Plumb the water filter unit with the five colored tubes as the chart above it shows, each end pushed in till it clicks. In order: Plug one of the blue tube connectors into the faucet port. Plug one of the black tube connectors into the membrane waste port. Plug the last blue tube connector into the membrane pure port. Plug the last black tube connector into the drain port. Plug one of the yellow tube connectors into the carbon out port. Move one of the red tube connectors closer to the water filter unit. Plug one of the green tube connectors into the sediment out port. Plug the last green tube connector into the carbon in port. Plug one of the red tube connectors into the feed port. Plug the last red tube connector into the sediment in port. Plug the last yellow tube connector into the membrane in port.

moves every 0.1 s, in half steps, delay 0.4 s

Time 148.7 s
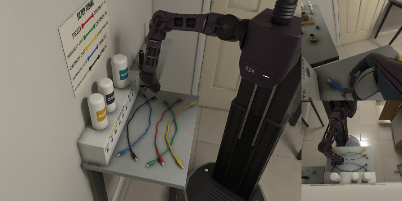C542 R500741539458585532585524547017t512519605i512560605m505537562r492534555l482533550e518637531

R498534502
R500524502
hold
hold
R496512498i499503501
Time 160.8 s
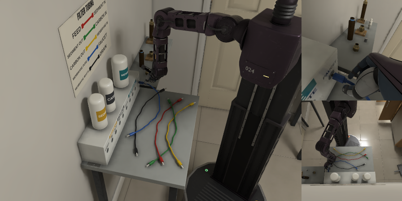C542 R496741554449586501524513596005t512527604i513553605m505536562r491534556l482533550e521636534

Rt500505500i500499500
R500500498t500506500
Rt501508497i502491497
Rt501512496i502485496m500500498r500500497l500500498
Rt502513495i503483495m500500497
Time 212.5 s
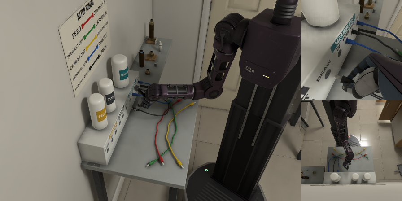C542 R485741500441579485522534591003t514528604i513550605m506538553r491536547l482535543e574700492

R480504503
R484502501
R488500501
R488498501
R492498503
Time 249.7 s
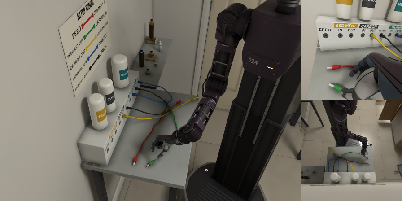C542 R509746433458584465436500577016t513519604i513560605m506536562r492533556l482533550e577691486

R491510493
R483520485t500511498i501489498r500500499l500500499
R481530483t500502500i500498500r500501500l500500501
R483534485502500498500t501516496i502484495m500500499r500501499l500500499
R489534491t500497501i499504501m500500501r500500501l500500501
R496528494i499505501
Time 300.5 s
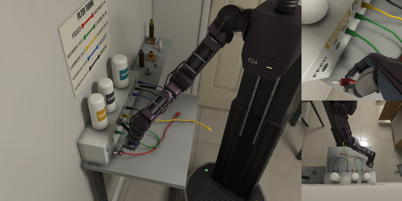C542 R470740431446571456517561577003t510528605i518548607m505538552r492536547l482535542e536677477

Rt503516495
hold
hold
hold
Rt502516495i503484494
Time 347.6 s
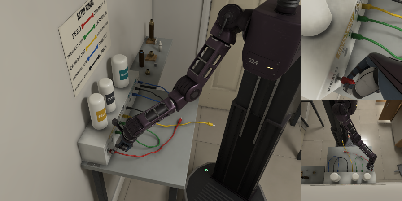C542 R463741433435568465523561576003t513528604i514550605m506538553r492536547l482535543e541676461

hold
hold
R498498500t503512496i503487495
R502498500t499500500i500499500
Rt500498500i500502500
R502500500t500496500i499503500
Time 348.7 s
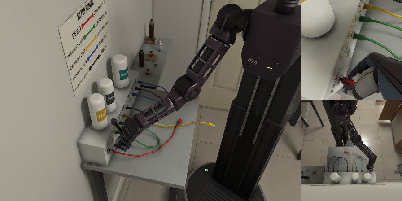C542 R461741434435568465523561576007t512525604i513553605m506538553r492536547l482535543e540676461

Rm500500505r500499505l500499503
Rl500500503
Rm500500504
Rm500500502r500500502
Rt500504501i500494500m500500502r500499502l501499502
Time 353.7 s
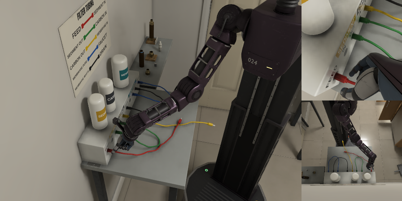C542 R465738434439569460518561577017t513519605i513560605m505536562r492534555l482533549e547681464

R539448510511480521500
R526464506509484515500e537512522
R512484503505492510500
hold
R500500498
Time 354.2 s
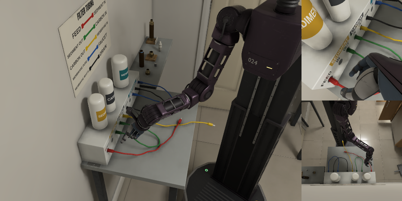C542 R476723438435563459498553585017t513519605i513560605m505536562r492533556l482532550e560688475

hold
hold
R502498496500498500500
R503496490502492498500
R503494480504484498500
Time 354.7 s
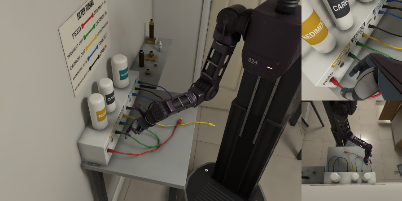C542 R478720438433561457490550586017t513519605i513560605m505536562r492533556l482532550e563689476

R502494468508474497500
R505492458510464497500
R509490449514454495500
R516488441516444495500
R522488436520436497500
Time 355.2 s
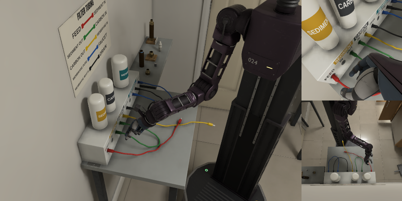C542 R478720434439563452482548586017t513519605i513560605m505536562r492533556l482532550e562689476

R530490432524428496500e465490514
R536492432526422498500e459488517
R546498435530414498500
R556502442532406500500
R563506452534400502500
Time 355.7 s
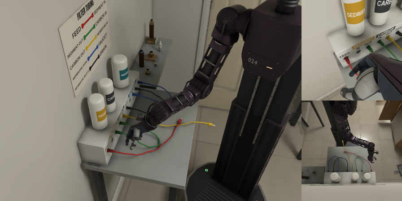C542 R482718421466572440447538576017t513519605i513560605m505536562r492533556l482532550e557687477

R572512463538394504500
R577518479540388503500
R580524495540384503500
R579528513540384503500
R578534533540380501500
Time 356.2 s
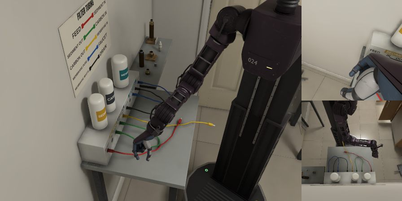C542 R497719407511589455405523522017t513519605i513560605m505536562r492533556l482532550e547684481

R573536551540380497500
R566536566538382494500e456464529
R561536578534382492500e456462529
R554534593531384486500e458462531
R547530601529390480500e464464530
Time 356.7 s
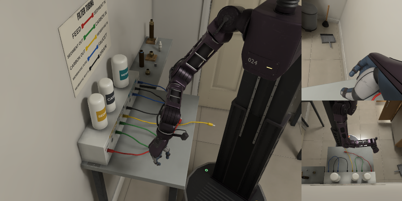C542 R517726411526596512427528437017t513519605i513560605m505536562r492533556l482532550e537678487

R539524606525398476500e466464530
R535520608520404471500e470462530
R533516610518410467500e472462530
R529510610516418463500e476464530
R527504606512426461500e478464529
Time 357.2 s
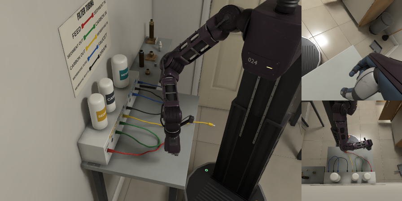C542 R530735437497584554521554418017t513519605i513560605m505536562r492533556l482532550e525668496

R524500599507438459500e482466529
R522496593505446460500e484468527
R522492587503454460500e488470527
R521490579500462462500e490472525
R520490567498470466500e491474521
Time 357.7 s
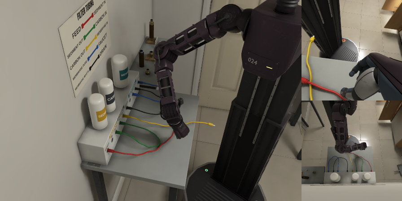C542 R537737465483581555582543461017t513519605i513560605m505536562r492533556l482532550e519658503

R518490559498474470500e493478518
R517488549498480472500e495482514
R515490539499484478500e497486512
R512492529499490482500e497488510
R509494519499494488500
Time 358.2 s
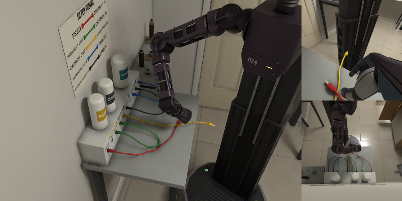C542 R541736483491586551598517489017t513519605i513560605m505536562r492533556l482532550e517653508

R505496510500496494500
R502498504500498498500
hold
hold
R498506498502510500500t500501500i500498500
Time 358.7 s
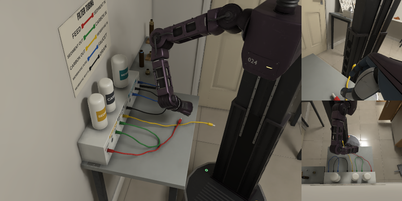C542 R544734491500587549600500500017t513519605i513560605m505536562r492533556l482532550e516649511

R492514501504522500500t500513497i501488497m500500499r500500499l501500499
R488524503504530500500t500503500i500496500m500500501r500501500l501500500
R488530503504532500500t501516496i502486496m500500499r500500499l500500499
R488538501504534500500t500497501i500503501m500500501r500500501l500500501
R488546501506534500500t501512496i502488496m500500499r500500499l500501499
R488558501504530500500t499492502i498507502m500500501r500500501l500500501
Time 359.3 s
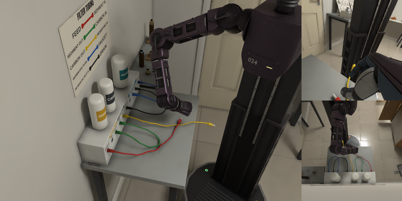C542 R544735491504587550600500494012t513522604i513557605m505536562r492533555l482532550e516649512

R490564503504522500500
R494558502502514500500
R498548500500508500500
R498534500
R500520500
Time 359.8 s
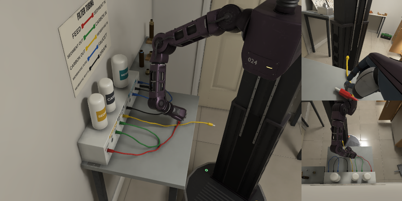C542 R540748492520584550593500463001t513529603i514550604m505536562r492534555l482533550e520658509

R500510500
hold
hold
Rt499499500
Rt498499500
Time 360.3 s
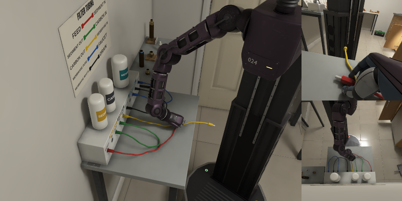C542 R540757493523584549591499458010t513523604i513555605m505536563r492534556l482532550e524664505

Rt499505500i501496500
Rt499504500i500496500
Rt499505500
Rt498505500i500496500
Rt498505500
Rt498502499i500499500
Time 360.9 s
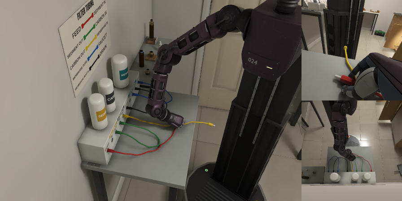C542 R539757493523584549591500459007t514525605i513553605m505536563r492534556l482532550e524664505

Rt500512496i502490497m500500499r500500498l500500499
Rt501521491i504481492m500500497l501500498
Rt502526488i505476488r500500497
Ri502476487m500500497l501500498
Ri500475487m500500497r500500498l501500498
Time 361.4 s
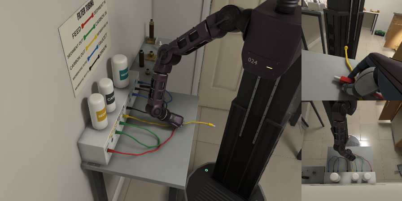C542 R539757493523584549591500459005t514526605i513551606m505536563r492534556l482532550e524664505

R504500500r500500498
Ri504476488m500500497r500500498l500500498
hold
R502492500502498502500m500500497r500500498l500500498
R500476496502494502500
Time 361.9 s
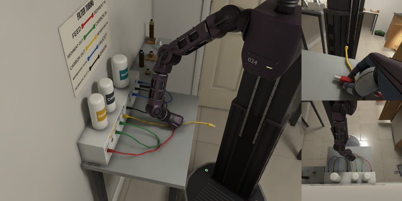C542 R540757493523584549591500459002t514529604i514550605m505536558r492533552l483533547e524664505

R493456490502486504500t502521491i504479490m500500498r500500498l500501498
R487442485503476508500t501514496i502486495m500501498r500501498e466454506
R487450485503476510500t501511497i502489496
R493472490l500501499
R500492496r499501499
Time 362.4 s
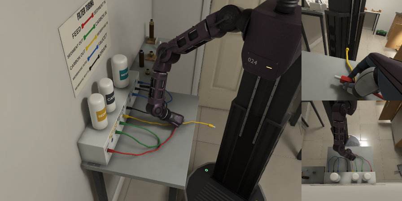C542 R539753492519584551593501463002t514529604i513550605m505537554r492533550l482533545e522661506

hold
hold
hold
R483480481503480508500
R464462464503462518500e476478469
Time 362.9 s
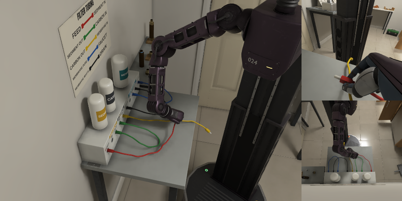C542 R537746490510584553596506473003t514528605i513550605m505538553r491535548l482534543e518656507

R451460451504454524500t501514496i502488496r500501499l500501500e469470454
R449470451502454524500t501512496i502489496e470472442
R447480449500454524500e474474438
R445484449497452522500r500501500e478474435
R441488450497452520500i501488496e482474435
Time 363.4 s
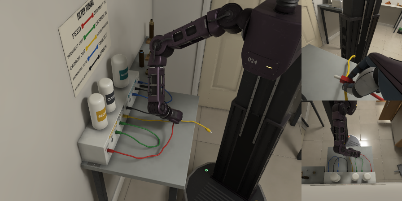C542 R531742486494583555599514490003t514528605i513550605m505538553r491535547l482534543e516654504

R439488450495452516500e486474437
R438490448495450512500e491480447
R436492448497448510500e497488456
R434494448496448506500e499494460
R432496446498448502500
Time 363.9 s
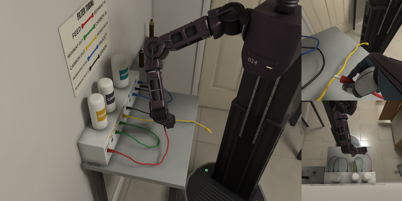C542 R515737473457580543590532529003t514528604i513551605m505538553r491536547l482535543e509647488

R432498446502448500500
R432500448504448498500t501513496i502487495
R431504450504448498500t502515495i503484494
R429506455504450498500t502518493i503482492
R432510464504454500500t503521492i504480491
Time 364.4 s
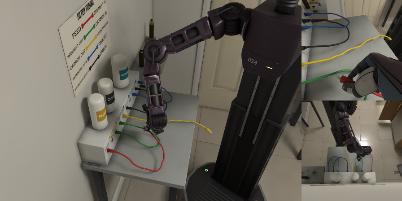C542 R495736458439578514563538568003t514528604i513551605m505538553r491536547l482535543e509643474

R438512476502460500500t503523490i504478490
R451514489500470500500t503525488i505476488
R462514496498480500500
R480508501498490502500
Rt502517494i503482493
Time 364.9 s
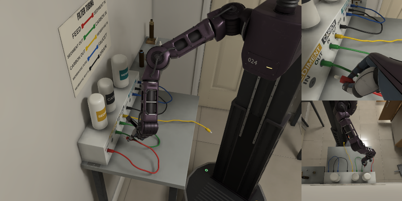C542 R479738447439579493534534588003t514529604i513550605m505538553r491536547l482535543e511645468

Rt501510497i502489496l500500499
R502498500500500500500
hold
Rt502512496
R504500500
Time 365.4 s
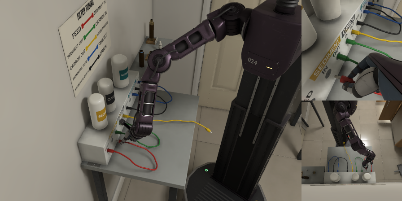C542 R472740446440579485522535591003t514529604i513551605m505538553r491536547l482535543e512647467

hold
hold
hold
R496500502500502498500
R488504505500506498500
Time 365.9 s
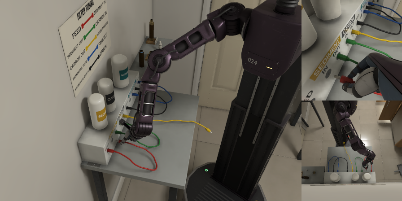C542 R472740446440579485522534591003t514528604i513551605m505538553r491536547l481535542e512648467

R486504505
R486500503
R488498501
R490498503
R492498503
R492496505
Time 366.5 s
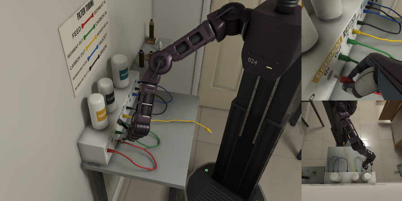C542 R470741447440579487525534591003t515528604i513551605m505538553r491536547l481535542e513649466

R494496502
R492496503t503513496i502487495
R490498503t504515495i503484494l500500501
R488498503t504518494i503482493
Rt505520492i504479491
